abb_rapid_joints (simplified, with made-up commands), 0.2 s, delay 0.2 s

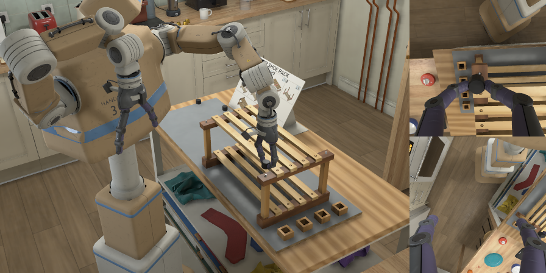R joints 145 28 -99 117 -83 50 88, 281 -198 527, 0 0 -100, 0 100 0, 126, tips 0 -74 146, 0 74 147. L joints 102 3 -119 58 -71 25 116, 485 160 285, 0 0 -100, -87 50 -1, 20, tips 0 17 145, 0 -20 146. Torso joints 750. Base. Camera 1011 -965 1161, -47 70 -53, 84 53 -5
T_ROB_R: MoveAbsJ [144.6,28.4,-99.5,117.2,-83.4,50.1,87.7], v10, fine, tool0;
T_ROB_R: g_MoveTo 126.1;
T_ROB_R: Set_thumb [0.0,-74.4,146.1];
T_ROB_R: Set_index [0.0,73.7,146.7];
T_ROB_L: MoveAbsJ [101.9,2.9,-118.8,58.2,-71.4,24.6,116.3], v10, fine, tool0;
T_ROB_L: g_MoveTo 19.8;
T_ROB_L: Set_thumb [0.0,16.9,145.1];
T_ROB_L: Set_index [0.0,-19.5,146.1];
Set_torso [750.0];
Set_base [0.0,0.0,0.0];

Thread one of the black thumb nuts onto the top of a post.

T_ROB_R: MoveAbsJ [144.6,28.4,-99.4,117.3,-83.4,50.1,87.9], v10, fine, tool0;
T_ROB_R: Set_index [0.0,73.6,146.8];
T_ROB_L: MoveAbsJ [102.0,3.0,-118.7,58.5,-71.4,24.4,116.4], v10, fine, tool0;
T_ROB_L: g_MoveTo 5.0;
T_ROB_L: Set_thumb [0.0,-14.1,127.4];
T_ROB_L: Set_index [0.0,25.9,116.7];
